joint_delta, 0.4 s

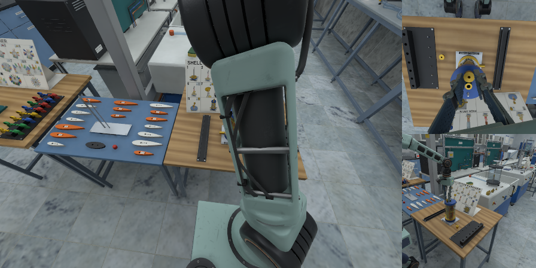R joints -52 28 -63 107 29 62 141, 476 23 248, 0 0 -100, -30 95 0, 24. Torso joints 378. Base. Camera -8 144 705, 58 7 -81, 12 -99 0

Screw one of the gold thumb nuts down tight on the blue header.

R524488535496477497393515 B500500500
